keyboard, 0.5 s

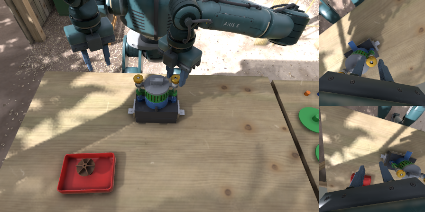R -167 421 453, 0 100 -1, 90 0 44, 42. L 60 452 429, 0 100 1, 72 0 -69, 38. Base. Camera 640, 2 81 58, 100 -2 0

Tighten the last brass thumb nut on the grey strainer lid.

L> a1 q63 l1 x2
